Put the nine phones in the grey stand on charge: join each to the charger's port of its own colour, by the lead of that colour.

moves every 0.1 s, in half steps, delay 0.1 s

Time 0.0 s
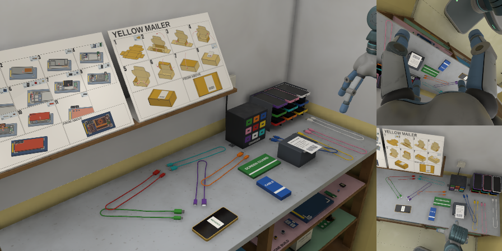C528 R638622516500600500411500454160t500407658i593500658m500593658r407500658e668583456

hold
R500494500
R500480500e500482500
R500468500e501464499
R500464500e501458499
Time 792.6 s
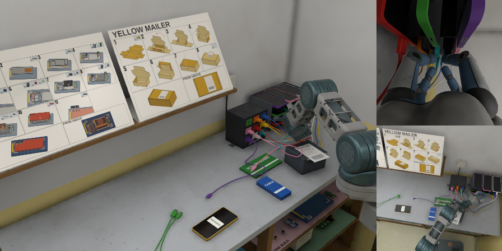C528 R624690638522516596573432495023t500479657i520500657m500521658r475500658e608623536

R505468448486504518500r503500499
R505464448485504519500r503500499
R505474466489502512500
R502490487
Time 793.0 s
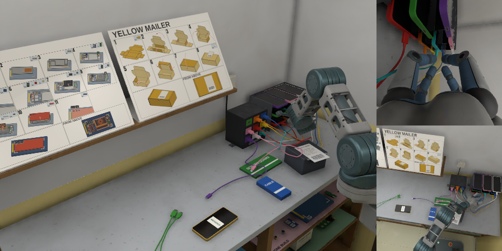C528 R624685627521528594580441500023t500479657i520500657m500521658r478500658e609609527

hold
hold
R499488496497500508500t500495500i505500500m500505500r495500500
R499476490492498518500
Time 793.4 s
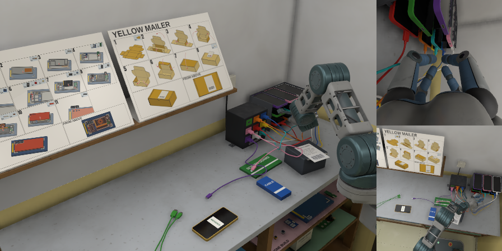C528 R625683626521530593582442500023t500479657i520500657m500521658r479500658e610606526

R501464486488496526500
R501458483487496533500t500499500
R497454481485496535500
R497454479484494533500
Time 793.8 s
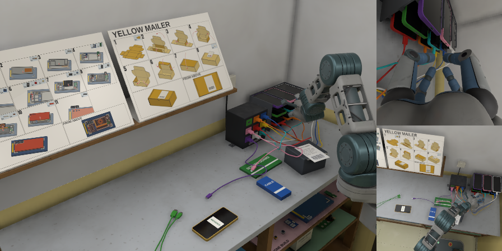C528 R624677623513539591590458505032t500474657i525500657m500526658r474500658e616595519

R494456478482492534500
R496458477481490533500
R489464472481484530500
R485470468479480527500
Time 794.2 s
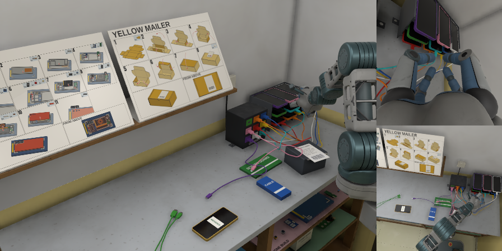C528 R623668618498551586597482514032t500474657i525500657m500526658r474500658e624584510

R482476465477476526500
R482478465477474523500
R484478464478474520500
R481478463476476521500
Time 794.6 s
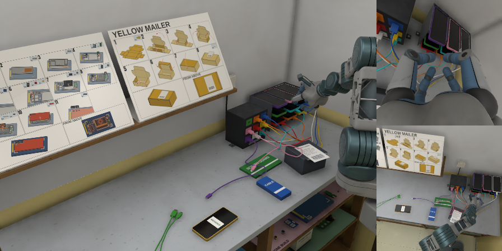C528 R618663610475561575595503530032t500474657i525500657m500526658r474500658e630580505

R482478465475476520500
R481480466473474518500
R479486465475472517500
R477494465478470514500
